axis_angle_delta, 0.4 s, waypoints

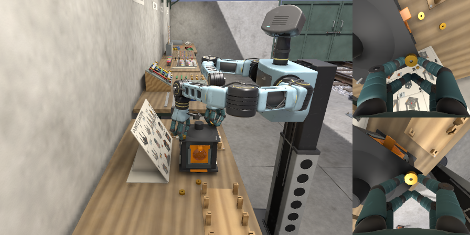R 326 1 197, -4 6 -100, -81 -58 -1, 18, tips 18 -18 131, 19 17 131, -19 6 127, -19 -6 127. L 502 126 198, 7 -3 -100, 45 89 0, 19, tips 19 17 131, 19 -18 131, -19 -6 127, -19 6 127. Base. Camera 492 1059 676, 2 -92 -39, -100 -3 0

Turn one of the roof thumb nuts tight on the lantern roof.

right position: 1.9 0.1 0.0; rotation: 0.00 0.00 -1.00 62.1; gripper: 0.5; thumb: 0.0 1.4 -0.5; index: 0.2 -2.2 -1.0; middle: 0.0 -1.1 -0.6; ring: 0.0 1.1 -0.6
left position: -1.7 -1.0 0.0; rotation: 0.00 0.00 -1.00 62.6; gripper: 0.4; thumb: 0.0 -1.4 -0.6; index: 0.0 2.4 -1.0; middle: 0.0 1.0 -0.5; ring: 0.0 -0.9 -0.5
base: 0.0 0.0 0.0
